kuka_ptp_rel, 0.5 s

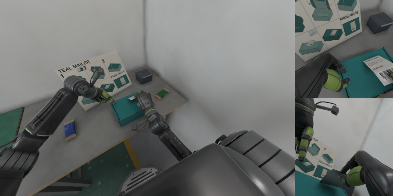R joints -8 10 -18 126 -46 -26 53, 488 -140 151, 87 8 -49, 49 -6 87, 0, tips 15 39 124, 17 49 125, 6 45 63, -10 43 56, -22 42 51. L joints 60 20 -54 92 55 -85 77, 521 -8 135, -28 -51 -82, -92 -11 38, 7, tips 15 -31 125, 15 -62 125, 6 -43 74, -10 -40 66, -21 -39 59. Torso joints 368. Base. Camera 93 -33 576, 62 -28 -74, -42 -91 0

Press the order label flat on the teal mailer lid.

R: PTP_REL {A1 -5.25, A2 -3.16, A3 2.24, A4 -4.76, A5 -18.37, A6 8.30, A7 16.07}
L: PTP_REL {A1 0.12, A2 -0.03, A3 0.04, A4 -0.01, A5 0.08, A6 -0.12, A7 0.02}
L: GRIP(7.4)
SET_torso({t1 -1.1})
